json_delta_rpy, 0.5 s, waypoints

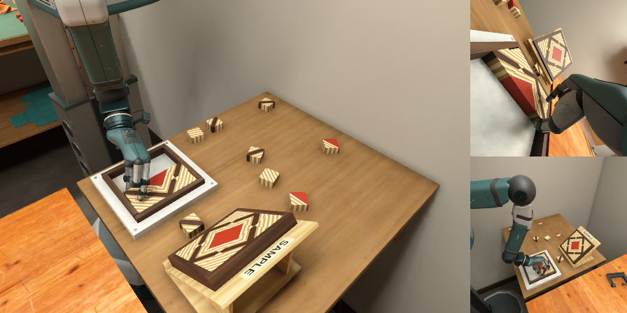R 420 -183 44, 22 -41 -88, 96 -8 28, 28, tips 15 17 124, 15 76 126, 7 44 73. Base. Camera 913 -381 575, -51 54 -67, 73 68 0

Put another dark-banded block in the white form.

{"arm": {"position": {"x": -7.1, "y": 49.2, "z": 31.7}, "rotation": {"roll": -2.0, "pitch": 1.5, "yaw": 8.0}, "thumb": {"thumb_x": 0.1, "thumb_y": 0.8, "thumb_z": 0.1}, "index": {"index_x": 0.0, "index_y": 1.0, "index_z": 0.0}, "middle": {"middle_x": 0.0, "middle_y": 0.0, "middle_z": 0.1}}, "base": {"forward": 0.1, "left": 0.0, "turn_left": 0.0}}
